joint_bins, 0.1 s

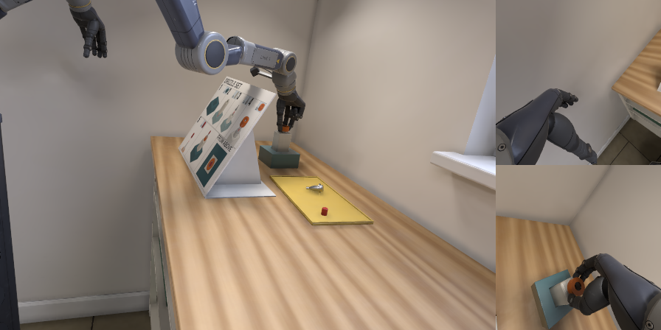R joints 14 44 3 42 5 -49 -12, 674 -339 970, 0 0 -100, 99 -12 0, 28, tips 16 24 124, 24 68 125, 6 67 125, -10 40 60, -21 40 55. L joints 62 43 -92 131 11 -109 70, 387 199 1131, 0 -1 -100, -91 -42 0, 96, tips 15 12 123, 21 -106 124, 4 -106 125, -13 -107 122, -28 -104 102. Torso joints 788. Base. Camera -421 -699 1184, 88 38 -30, 43 -90 12

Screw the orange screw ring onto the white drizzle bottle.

135 137 123 113 153 123 89 36 128 128 128 128 128 128 128 128 128 128 128 128 128 128 128 128 128 127 128 128 128 128 255 128 128 128 128 128 128 128 128 128 128 128 128 128 128 128 129 128 128 128
